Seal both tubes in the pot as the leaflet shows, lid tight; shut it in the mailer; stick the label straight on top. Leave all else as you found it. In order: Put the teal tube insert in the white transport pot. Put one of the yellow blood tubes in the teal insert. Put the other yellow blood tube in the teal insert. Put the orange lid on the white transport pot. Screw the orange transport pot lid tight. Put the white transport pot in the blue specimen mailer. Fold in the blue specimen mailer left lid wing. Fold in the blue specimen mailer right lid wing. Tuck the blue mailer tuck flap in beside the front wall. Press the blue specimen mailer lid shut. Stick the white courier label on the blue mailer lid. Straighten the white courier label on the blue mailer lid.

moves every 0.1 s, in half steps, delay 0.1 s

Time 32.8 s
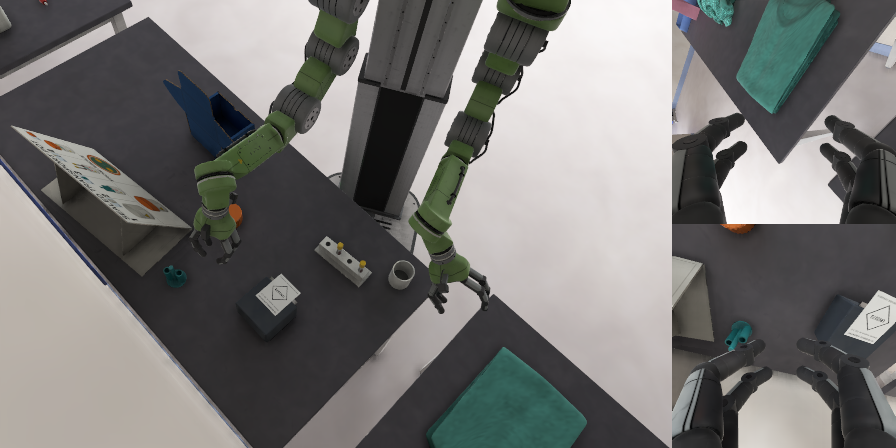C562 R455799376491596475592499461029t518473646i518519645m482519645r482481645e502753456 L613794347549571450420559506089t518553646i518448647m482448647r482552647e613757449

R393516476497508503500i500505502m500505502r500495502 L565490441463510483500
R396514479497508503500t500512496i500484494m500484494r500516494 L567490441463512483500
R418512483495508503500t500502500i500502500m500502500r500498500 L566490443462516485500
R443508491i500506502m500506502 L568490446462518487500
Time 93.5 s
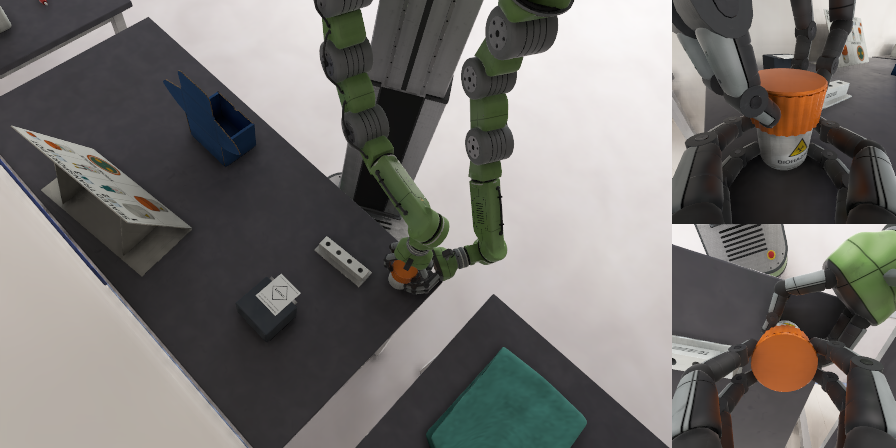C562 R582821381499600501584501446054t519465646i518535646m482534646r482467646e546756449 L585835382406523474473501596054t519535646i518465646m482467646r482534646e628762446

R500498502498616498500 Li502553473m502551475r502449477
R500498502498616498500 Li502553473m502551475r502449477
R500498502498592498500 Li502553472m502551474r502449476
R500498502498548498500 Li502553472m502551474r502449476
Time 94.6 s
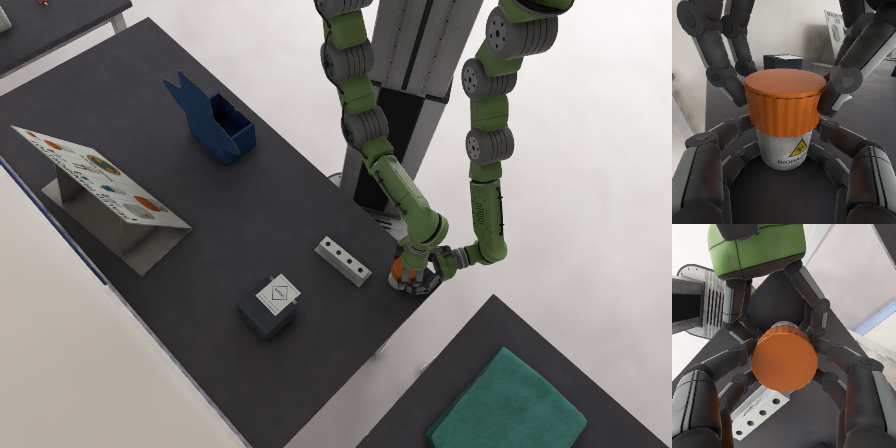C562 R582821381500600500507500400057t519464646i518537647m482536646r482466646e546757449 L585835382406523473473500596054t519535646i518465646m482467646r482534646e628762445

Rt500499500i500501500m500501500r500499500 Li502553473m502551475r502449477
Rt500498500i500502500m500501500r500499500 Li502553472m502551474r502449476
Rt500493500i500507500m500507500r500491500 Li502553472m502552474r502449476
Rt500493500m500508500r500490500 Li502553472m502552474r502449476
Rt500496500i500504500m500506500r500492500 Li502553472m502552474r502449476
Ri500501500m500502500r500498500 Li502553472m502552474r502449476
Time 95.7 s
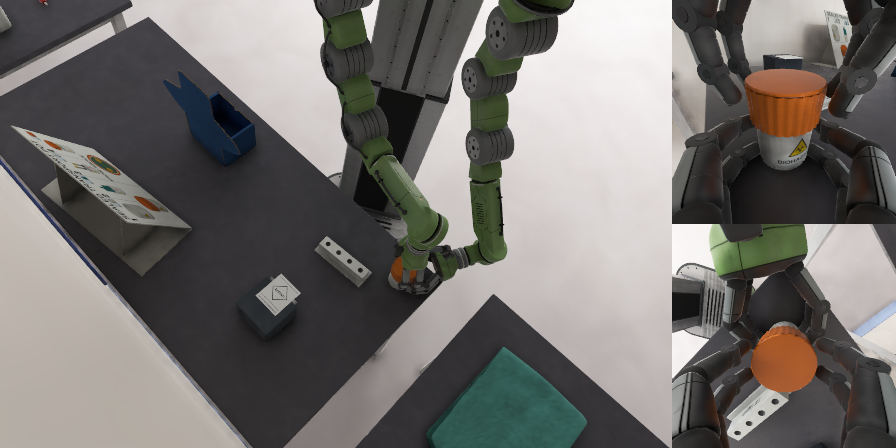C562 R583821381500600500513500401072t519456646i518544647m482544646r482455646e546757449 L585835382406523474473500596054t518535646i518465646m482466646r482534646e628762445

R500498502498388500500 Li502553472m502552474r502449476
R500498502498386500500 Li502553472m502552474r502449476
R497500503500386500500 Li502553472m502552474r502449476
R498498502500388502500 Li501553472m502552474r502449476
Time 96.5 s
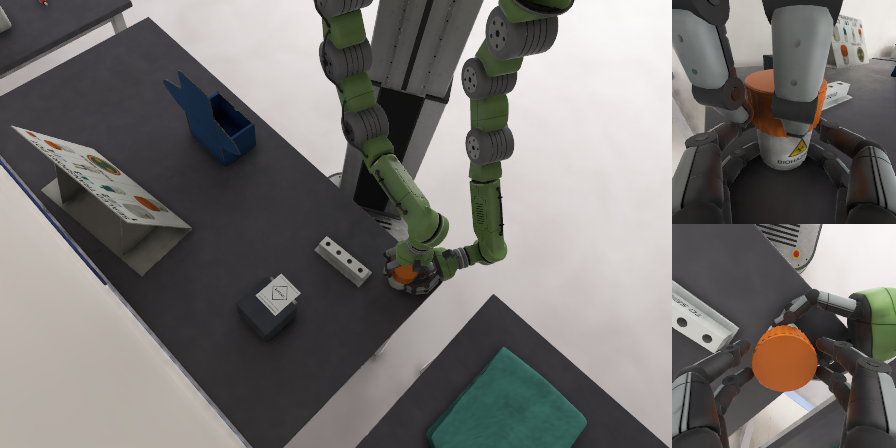C562 R583821381500600500599500512072t519456646i518544647m482544646r482455646e546756449 L585835382406523474473500596054t518535646i518465646m482466646r482534646e628761445

R498498502500386500500 Li501553472m501552474r501449476
R497498503500386500500 Li501553472m501552474r501449476
R500498502498386500500 Li501553472m501552474r501449476
R500498502498386500500 Li501553472m501552474r501449476
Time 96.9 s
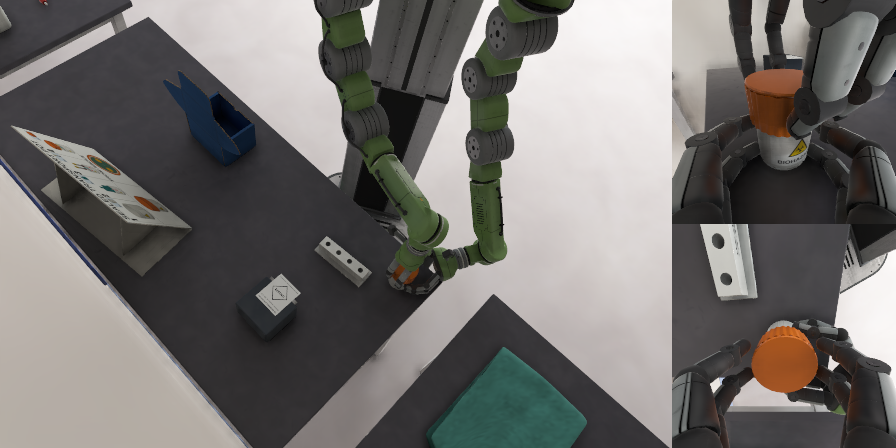C562 R582821381500600500559500580072t519456646i518544647m482544646r482455646e546755449 L585835382406523474473500596054t518535646i518465646m482466646r482534646e628762445

R500500502500388500500 Li501553473m501552475r501449477
R499498504500412500500 Li501553472m501552474r501449476
R498498502500454500500 Li501553472m501552474r501449476
R498498502 Li501553472m501552474r501449476
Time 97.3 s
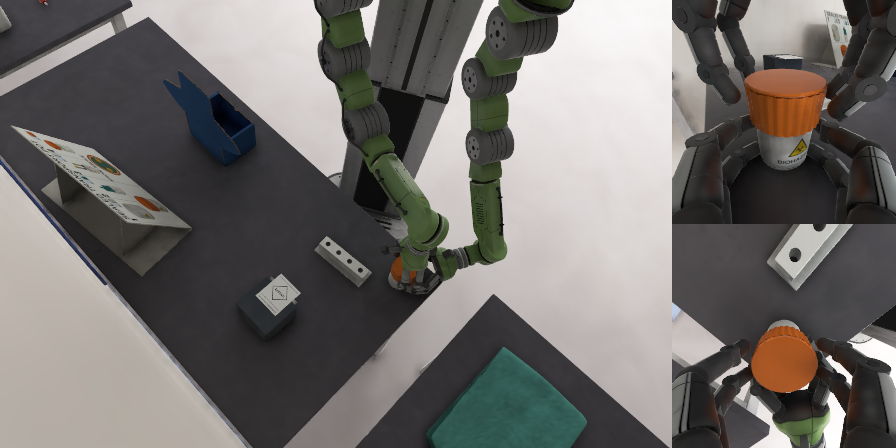C562 R583821381500600500489500599072t519456646i518544647m482544646r482455646e546754449 L585835382406523474473500596054t518535646i518465646m482466646r482534646e628762445

Li501553473m501552475r501449477
Li501553473m501552475r501449477
Rt500505500i500495500m500495500r500506500 Li501553472m501552474r501449476
Li501553472m501552474r501449476
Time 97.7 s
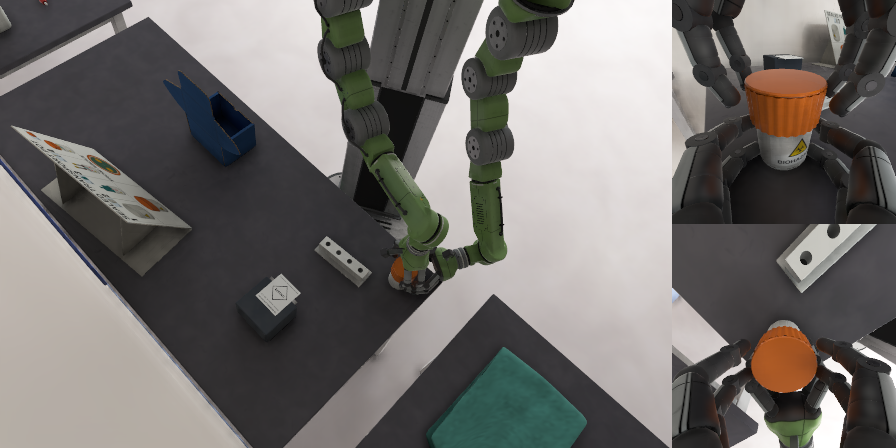C562 R582821381500600500483500598072t519456646i518544647m482544646r482455646e546754449 L585835382406523474473500596054t518535646i518465646m482466646r482534646e628762445

Rt500505500i500495500m500495500 Li501553472m501552474r501449476
Rt500505500i500495500m500495500r500505500 Li501553473m501552475r501449477
Ri500495500m500495500r500505500 Li501553473m501552475r501449477
Rt500505500i500495500m500495500r500505500 Li501553472m501552474r501449476
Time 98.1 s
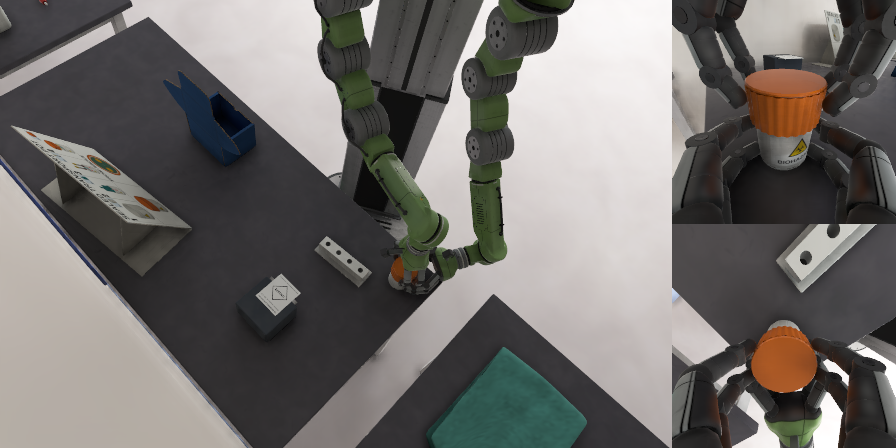C562 R582821381500600500483500599059t519463646i518538647m482538646r482462646e546754449 L585835382406523474473500596054t518535646i518465646m482466646r482534646e628762445

Rt500500501i500499500m500499500r500501500
Rt500514498i500479496m500479496r500521496
Rt500529491i500459485m500459485r500541486
Rt499539484i500447473m500446474r500553474
Rt499538484m500448474
Ri500448474
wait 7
R500502502
R500502502500524500500
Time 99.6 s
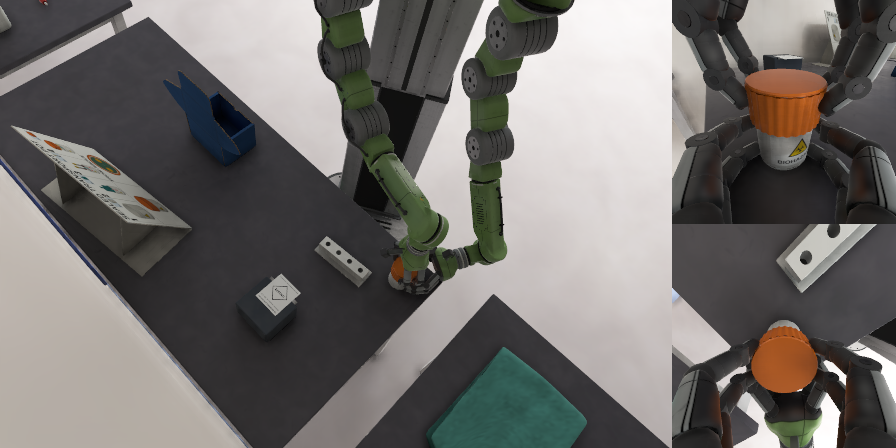C562 R582821381500600500483500599051t519467646i518534646m482535646r482466646e546754449 L585835382406523474473500596054t518535646i518465646m482466646r482534646e628762445

R499502504500566500500
R499502504500600500500
R499502504500612500500
R499502504500616498500
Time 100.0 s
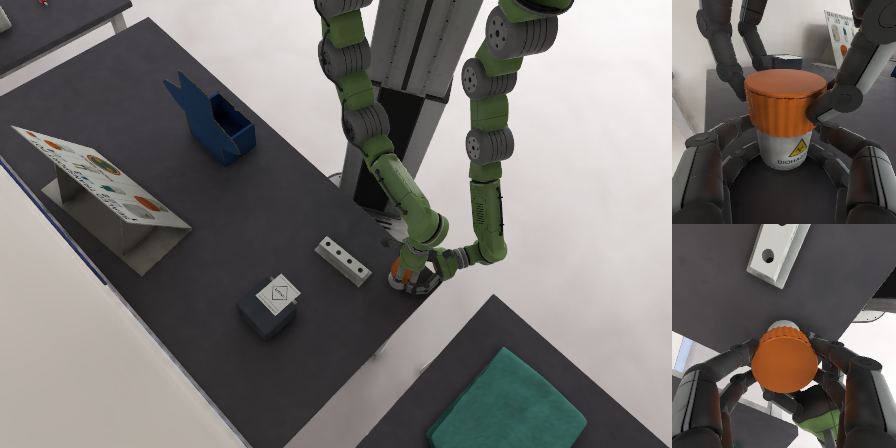C562 R583821381500600500532500595051t519467646i518534646m482535646r482466646e546754449 L585835382406523474473500596054t518535646i518465646m482466646r482534646e628761445

R499502504500616498500
R500500502500614498500
R500500502502614500500
R500500502502614498500
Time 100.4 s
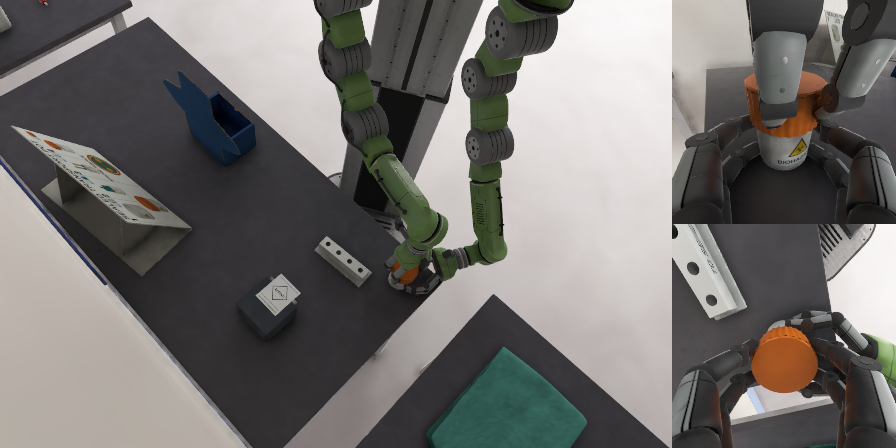C562 R582821381500600499591500542051t519467646i518534646m482535646r482466646e546756449 L585835382406523474473500596054t518535646i518465646m482466646r482534646e628761445

R500500502500614498500
R500500502500614498500
R500500502500614498500
R498500502500592498500
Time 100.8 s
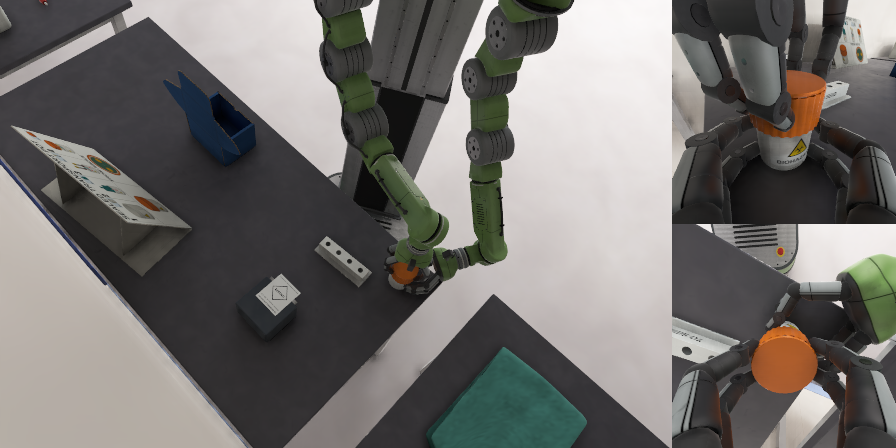C562 R583821381500600499593500464051t519467646i518534646m482535646r482466646e546756449 L585835382406523475474500597054t518535646i518465646m482466646r482534646e628761445

R498498502500550498500
Lt501463485r500450478
hold
hold
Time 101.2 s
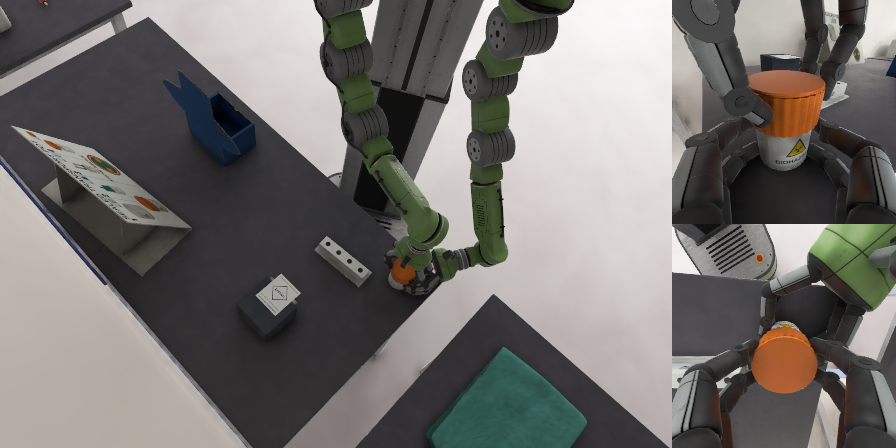C562 R582821381500600499579500438051t519467646i518534646m482535646r482466646e546757449 L585835382406523476476500597054t518534645i518464647m482466646r482533646e628761444

Lt500480495i500531491m500530491r500472493
Lt499500500i500501500m500500501r500499500
Lt499501500i500499500m500499500r500501500
Lt500502500i500500499m500500499r500501500
Lt500502500i500500499m500500499r500501500
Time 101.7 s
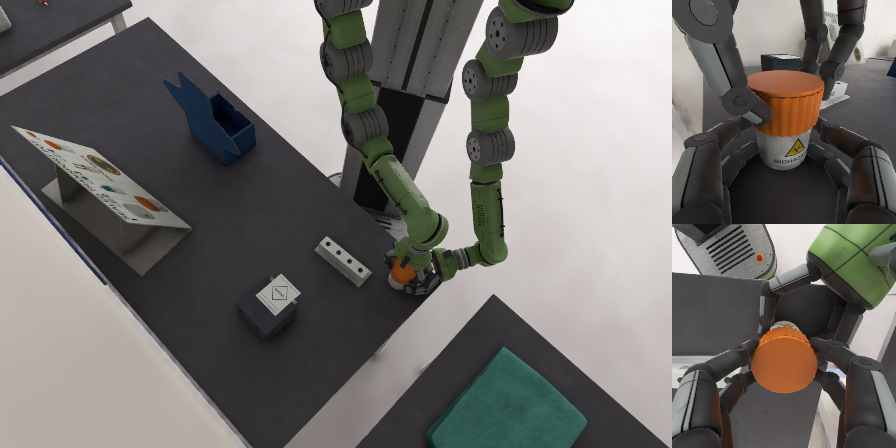C562 R582821381500600499578500438051t519467646i518534646m482535646r482466646e546757449 L585835382406523475475500597058t518536646i518462647m482463647r482535646e628761444

Lt500502500i500499500m500499500r500502500
Lt500508501i500493500m500491500r500510501
Lt500514501i500486500m500486500r500517501
Lt501511501i500490500m500489500r500512501
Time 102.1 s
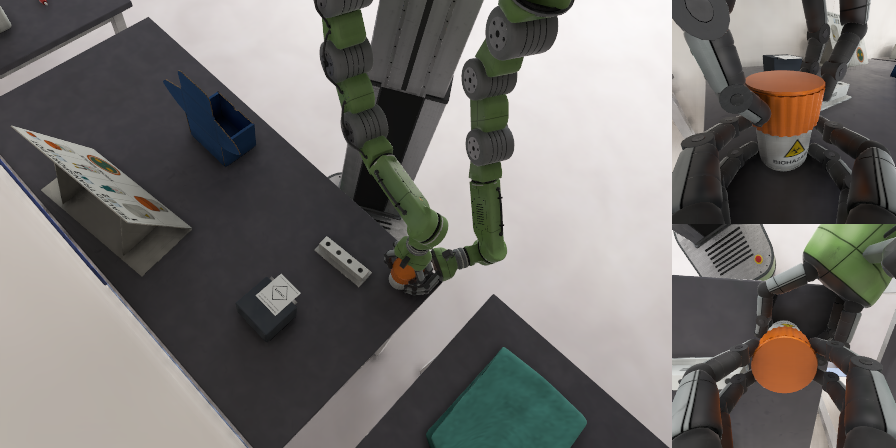C562 R582821381500600499577499437051t519467646i518535646m482535646r482466646e546757449 L585835382406523474473500596065t518540646i518459647m482460647r482539646e628762445

Lr500506500
hold
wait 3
R500498502
R500496502500496500500
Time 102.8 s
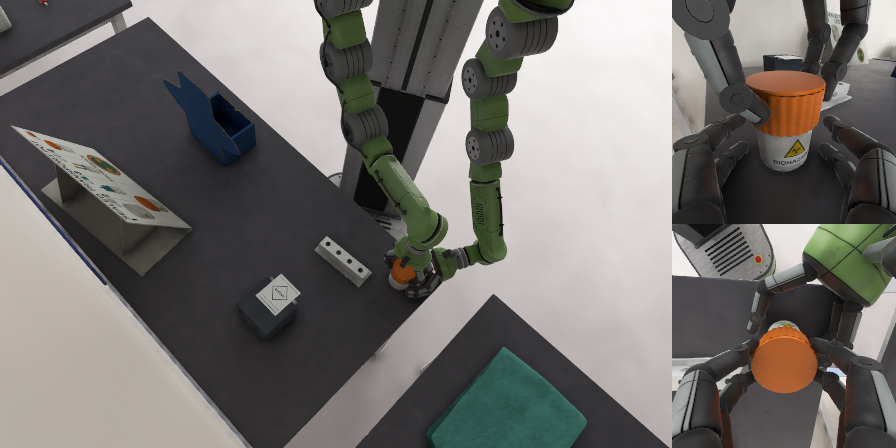C562 R582821381500600499577499437051t519467646i518535646m482535646r482466646e546757449 L585835382406522474473500596085t519551647i518450647m482450647r482551647e628762445

R500484502500494500500
R497466503
R498442502 L507496504
R497422503 L524488510
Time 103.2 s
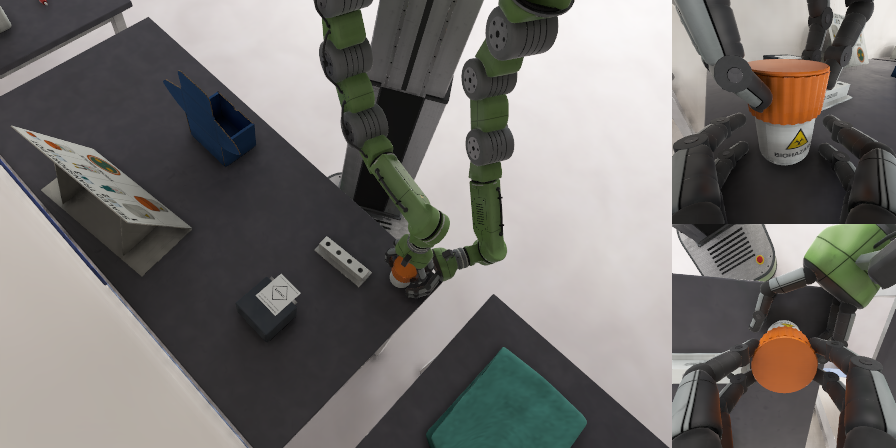C562 R582817381500600499579499439051t519467646i518535646m482535646r482466646e546757450 L585835382406522474473500596085t519551647i518450647m482450647r482551647e628762445

R488410508500486500500 L542476516500502498500
R472412516502460500500 L551464518501504494500
R454426520502436500500 L552450516503510488500
R440444521500420502500 L544436514505516479500
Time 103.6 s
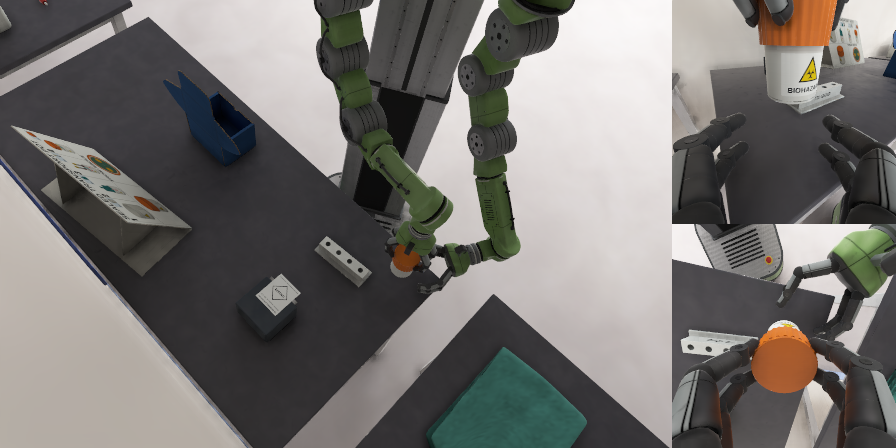C562 R579800383501600499589499454051t519467646i518535646m482535646r482466646e545754450 L594830384406525475474500597085t519551647i518450647m482450647r482551647e629760448

R430456519500410502500 L535434510505518477500
R428454519502408502500 L525444508504516480500
R438454519502416502500 L515464505503512488500
R452460522502430502500
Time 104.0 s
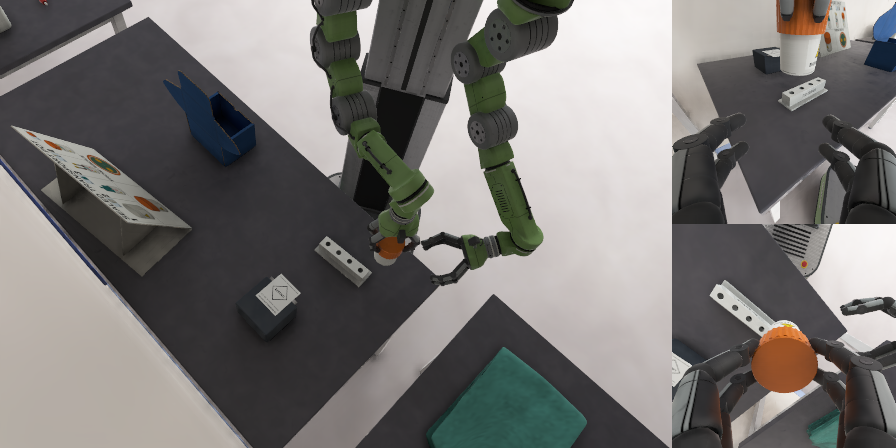C562 R565790386501600499599499514051t519467646i518535646m482535646r482466646e539751455 L601818386409540486485500599085t519551647i518450647m482450647r482551647e628753453

R467472519502452502500 L502496502500504498500
hold
hold
hold
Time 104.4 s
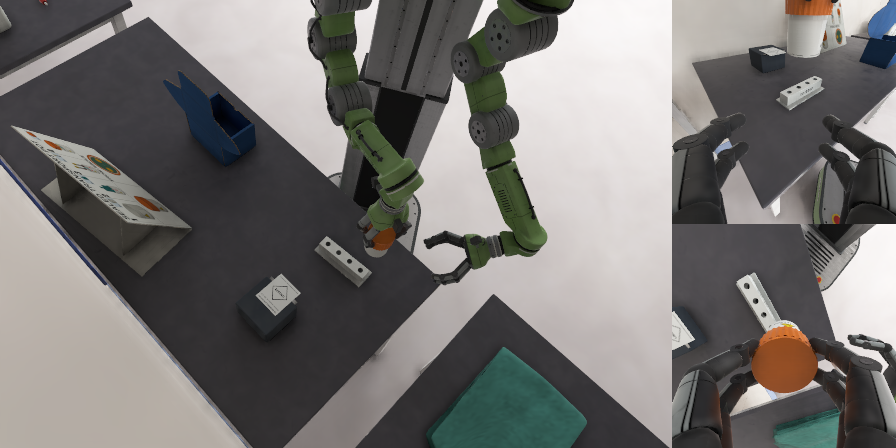C562 R560786389500600500592500540051t519467646i518535646m482535646r482466646e536747458 L601817386410541488487500599085t519551647i518450647m482450647r482551647e628752452

R498498502500500500500
hold
hold
B499499499
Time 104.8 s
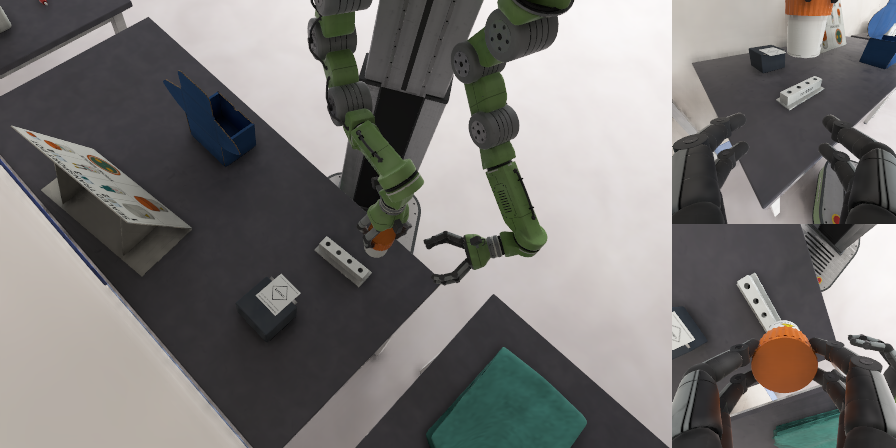C562 R560786389500600500592500540051t519467646i518535646m482535646r482466646e536747458 L601818386410541488487500599085t519551647i518450647m482450647r482551647e628752452

hold
hold
B500499500
R500498502
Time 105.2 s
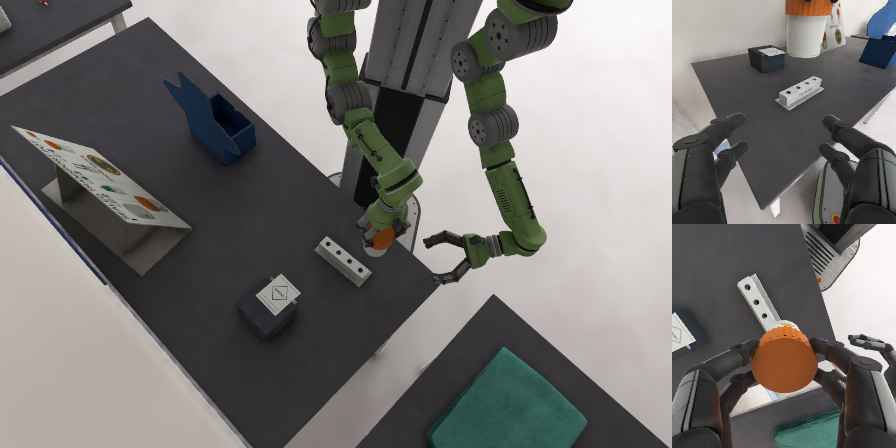C562 R560786389500600500592500540051t519467646i518535646m482535646r482466646e535747459 L601817387410541489487500599085t519551647i518450647m482450647r482551647e628752453

B499499499
B499499498
B498498498
B498498498
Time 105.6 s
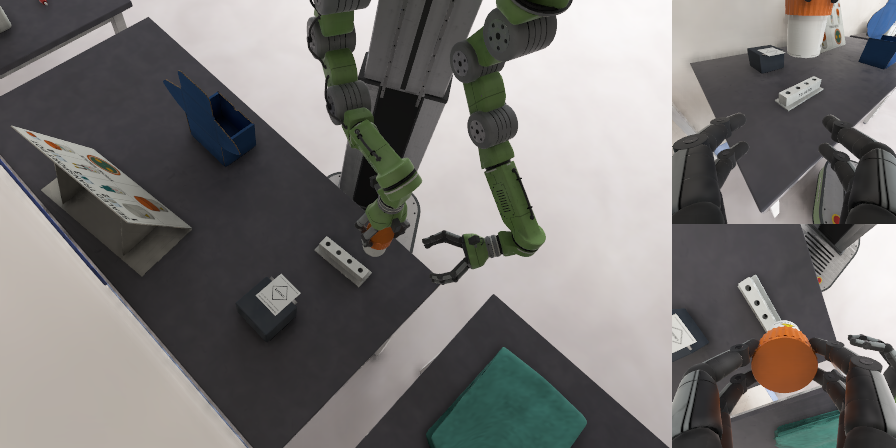C562 R559786390500600500592500540051t519467646i518535646m482535646r482466646e535747459 L600818387409541489488500599085t519551647i518450647m482450647r482551647e627752453

B498498498
B498498498
B498497497
B498497497
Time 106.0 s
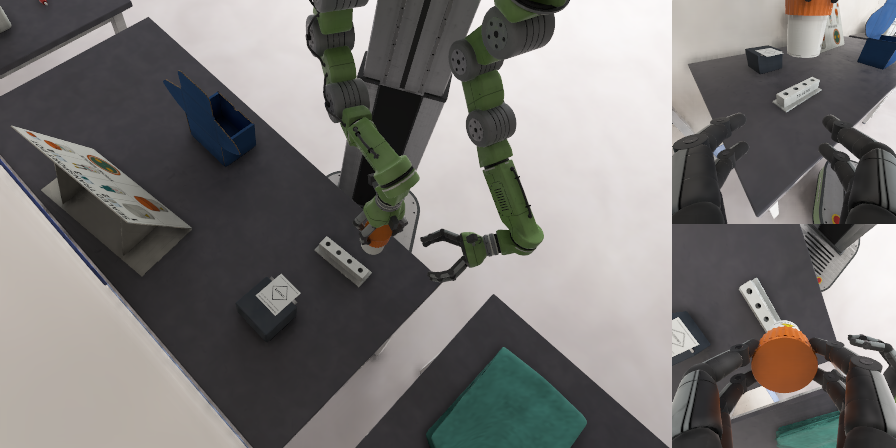C562 R558786391500600500592500539051t519467646i518535646m482535646r482466646e534747460 L599817388409541489488500599085t519551647i518450647m482450647r482551647e626752454

B498497497
B497497497
B497496496
B497496496
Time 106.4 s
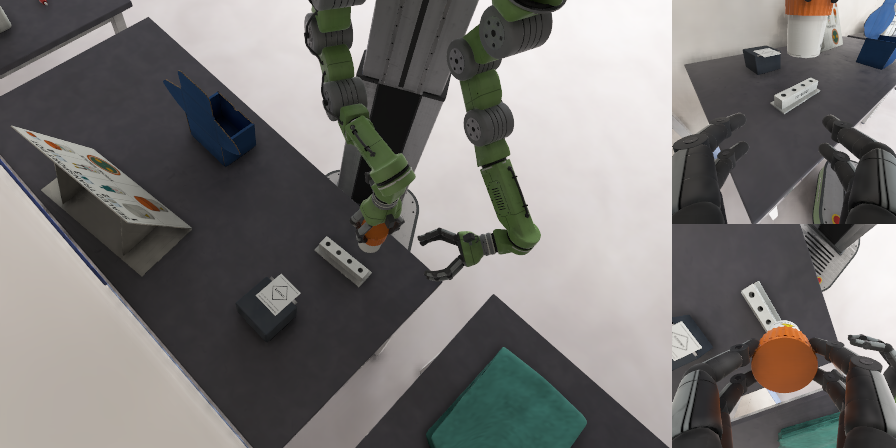C562 R556786392500600500592500538051t519467646i518535646m482535646r482466646e533747462 L597818389409541490489500599085t519551647i518450647m482450647r482551647e625752454

B497496496
B497496496
B497496496
B497496496
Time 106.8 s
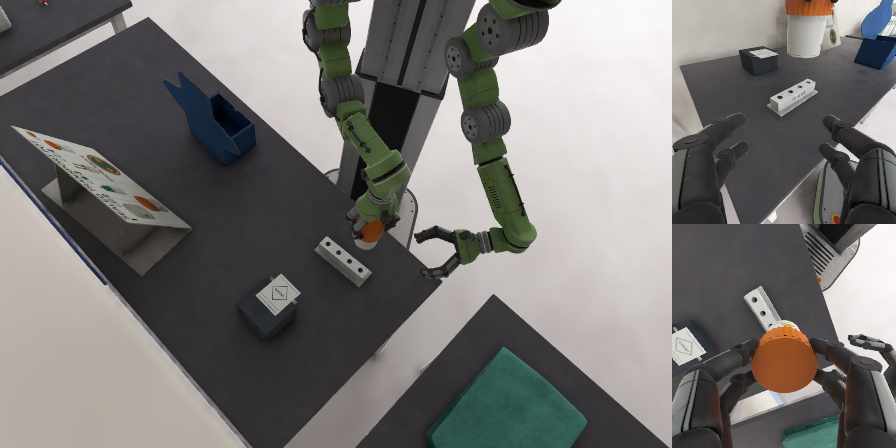C562 R553786394500600500593500537051t519467646i518535646m482535646r482466646e531747464 L594817390409541491490500600085t519551647i518450647m482450647r482551647e623752455

B496495495
B496495495
B496495495
B497496496
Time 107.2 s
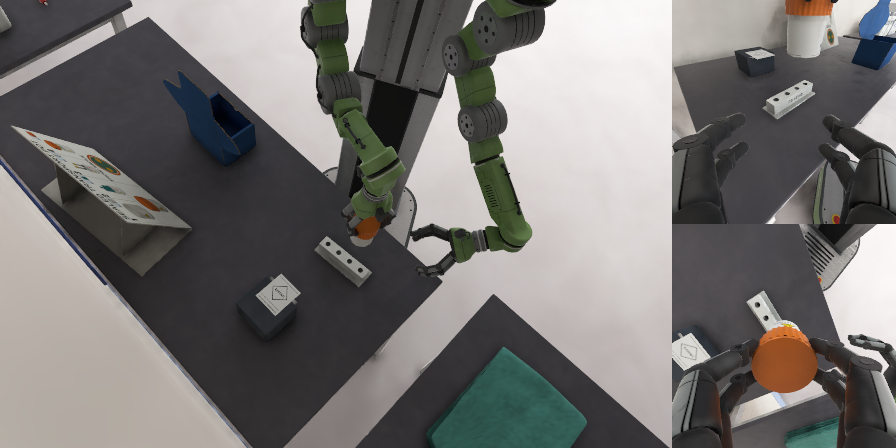C562 R550786396500600500593500536051t519467646i518535646m482535646r482466646e529747467 L591818392409541493492500600085t519551647i518450647m482450647r482551647e621752457

B496496496
B496496496
B496495495
Rr501551476 B497495495
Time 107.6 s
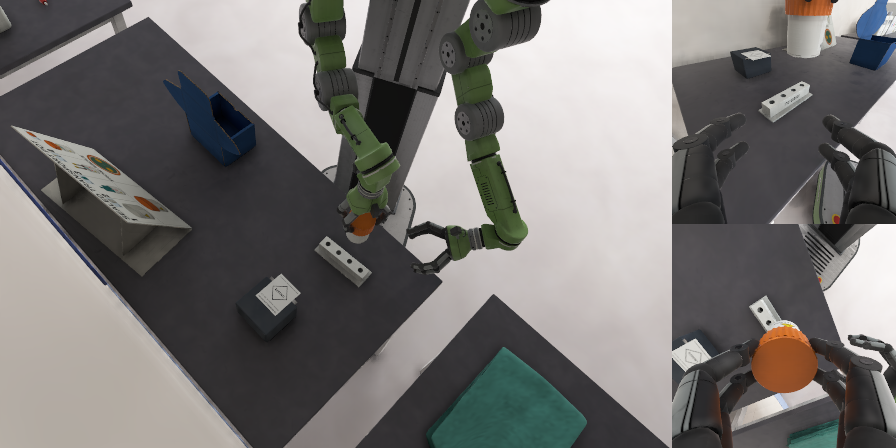C562 R548786399500600500594500535051t519467646i518535646m482535646r482466646e527747469 L589818394409541494493500600085t519551647i518450647m482450647r482551647e619752458

B497496496
B497496496
B497496496
B497496496
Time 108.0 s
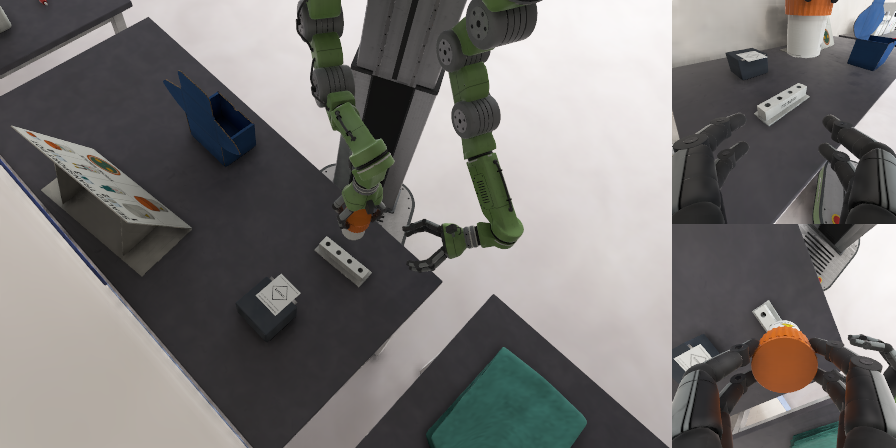C562 R545786401500600500594500534051t519467646i518534646m482535646r482466646e526747471 L586818395409541495494500600085t519551647i518450647m482450647r482551647e617752459

B497496496
B497496496
B497497496
B497497497
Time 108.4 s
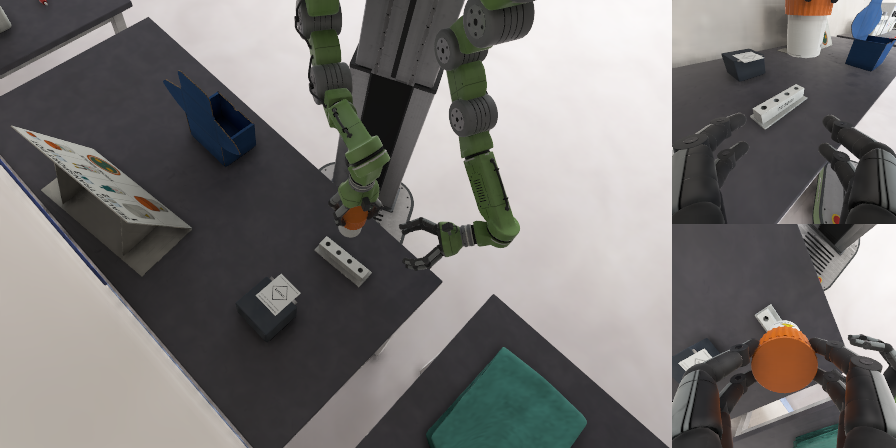C562 R543786403500600500595500533051t519467646i518534646m482535646r482466646e524747474 L583818397409541496495500600085t519551647i518450647m482450647r482551647e615752460

B497497497
B498497497
B498498497
B498498498
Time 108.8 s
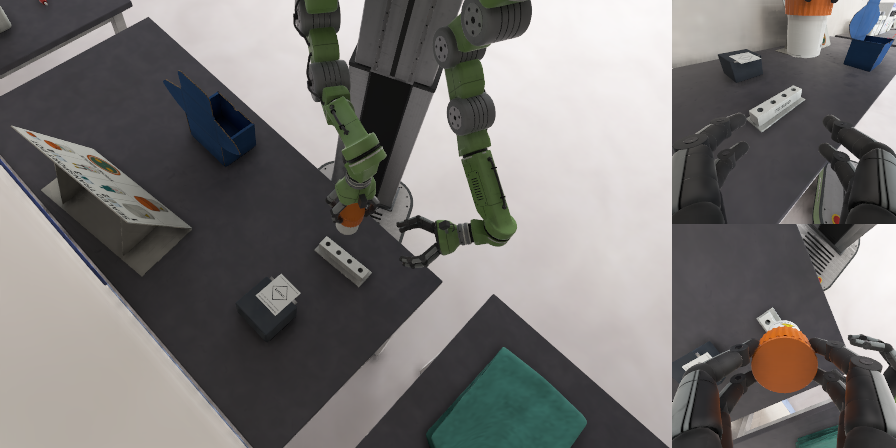C562 R541786404500600500595500532051t519467646i518534646m482535646r482466646e523747475 L582817398409541497496500600085t519551647i518450647m482450647r482551647e614752461

B498498498
B499498499
B499498499
hold
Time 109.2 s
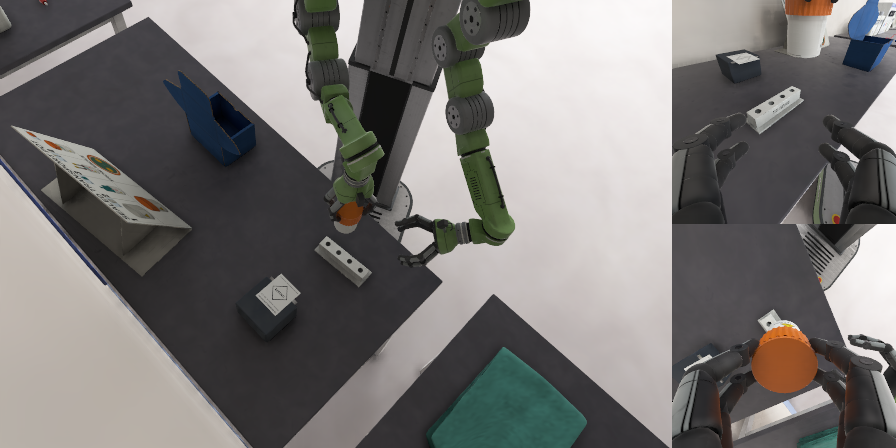C562 R540786405500600500595500531051t519467646i518534646m482535646r482466646e522747477 L581817399409541497497500600085t519551647i518450647m482450647r482551647e613752462

B499499499
hold
hold
B500499499
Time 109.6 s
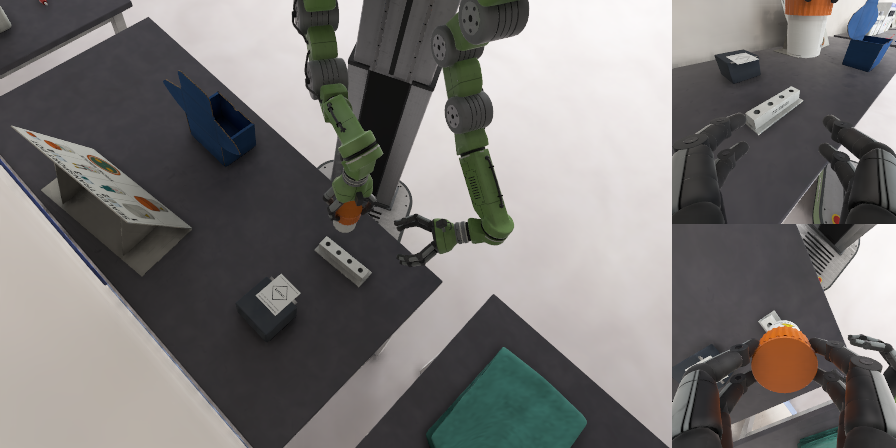C562 R539786406500600500595500531051t519467646i518534646m482535646r482466646e522747477 L580818399409541497497500600085t519551647i518450647m482450647r482551647e613752462

hold
hold
B499500499
hold
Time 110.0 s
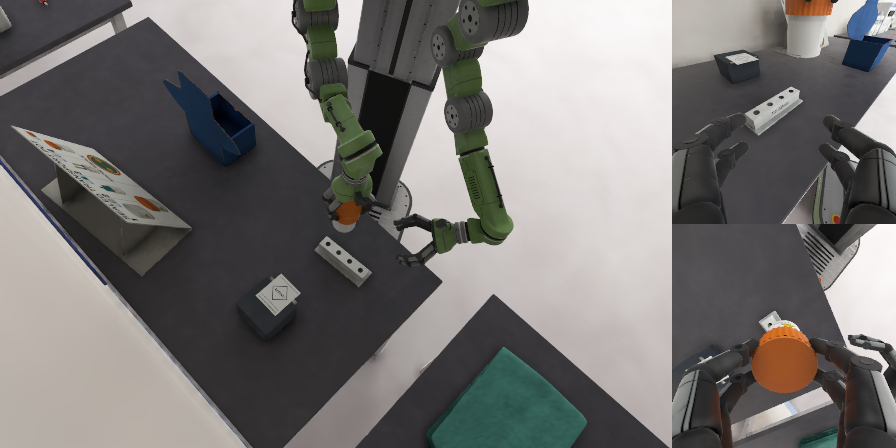C562 R539786406500600500595500531051t519467646i518534646m482535646r482466646e521747477 L580818399409541497497500600085t519551647i518450647m482450647r482551647e613752462

B499499499
hold
B499498498
B498498498
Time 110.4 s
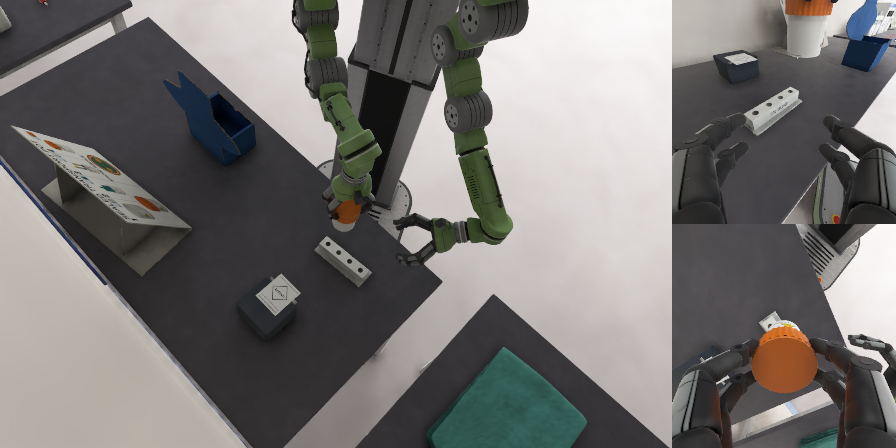C562 R539786407500600500595500531051t519467646i518534646m482535646r482466646e521747478 L579817400409541498497500600085t519551647i518450647m482450647r482551647e612752463

B498498498
B498498498
B498497497
B498497497
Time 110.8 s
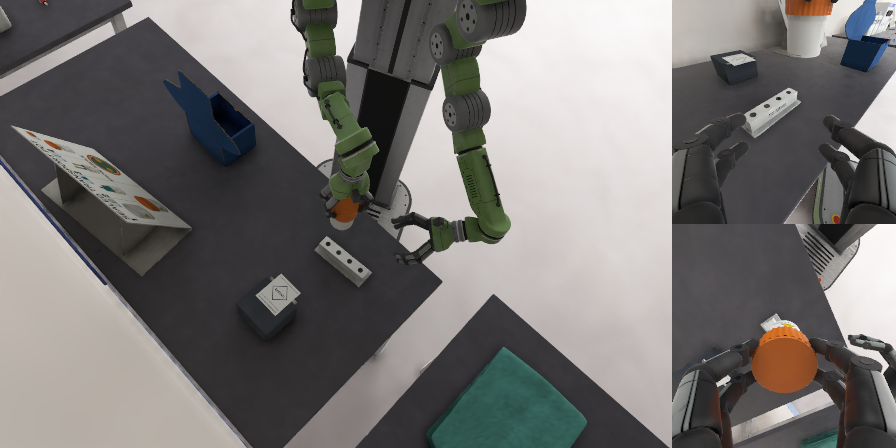C562 R537786408500600500595500530051t519467646i518534646m482535646r482466646e520747479 L578817401409541498498500600085t519551647i518450647m482450647r482551647e612752463

B498497497
B497497497
B497496496
B497496496
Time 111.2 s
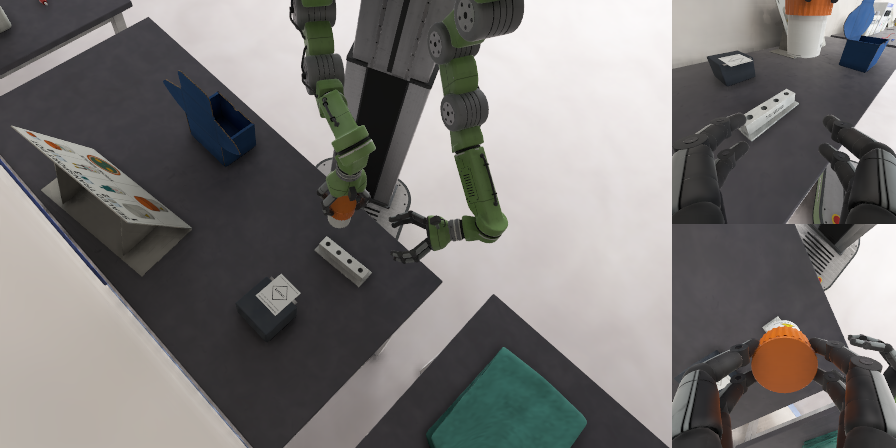C562 R535786409500600500596500529051t519467646i518534646m482535646r482466646e519747481 L576818402409541499499500600085t519551647i518450647m482450647r482551647e610752464

B497496496
B497496496
B497496496
B497496496
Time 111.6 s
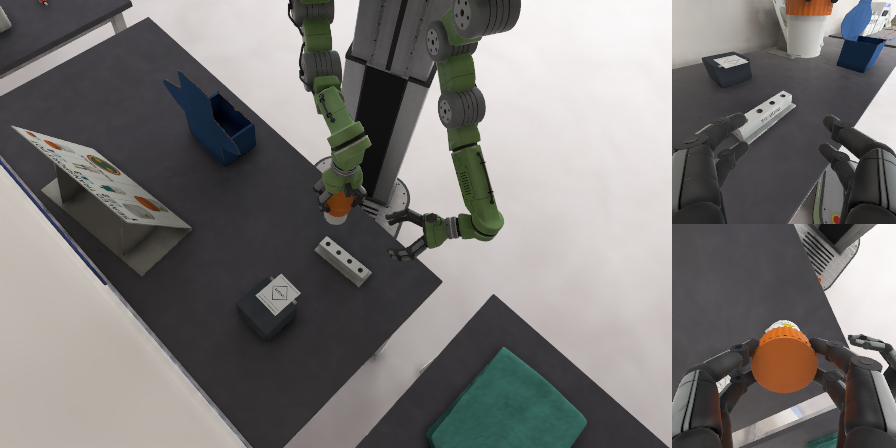C562 R533786412500600500596500528051t519467646i518534646m482535646r482466646e518747483 L573817404409541500500500600085t519551647i518450647m482450647r482551647e609752466

B496496496
B496496496
B496495495
B497495495
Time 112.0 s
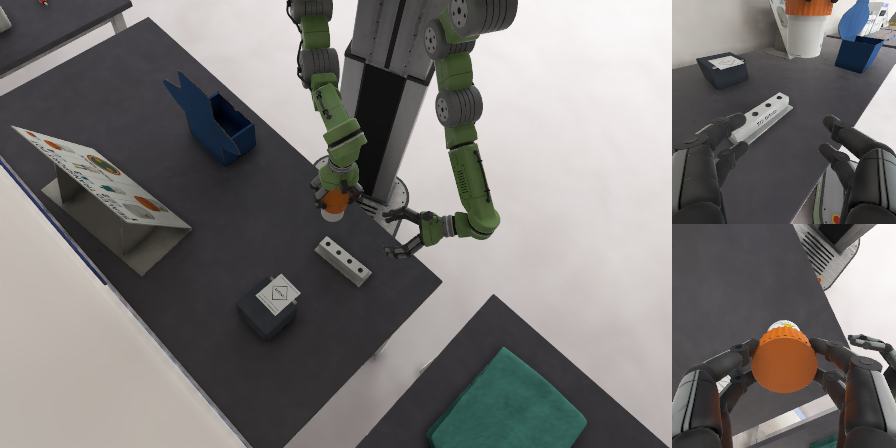C562 R531786414500600500596500527051t519467646i518534646m482535646r482466646e516747486 L571818405409541501501500600085t519551647i518450647m482450647r482551647e607752467

B497495495
B496496496
B496496496
B497496496
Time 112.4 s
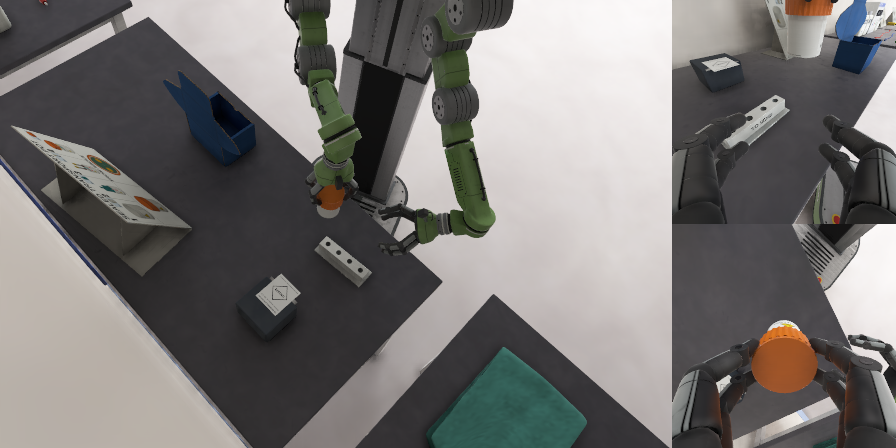C562 R528786416500600500597500526051t519467646i518534646m482535646r482466646e514747488 L568818407409541503503500600085t519551647i518450647m482450647r482551647e605752468

B497495495
L500498502 B496496495
B496496496
B497496496
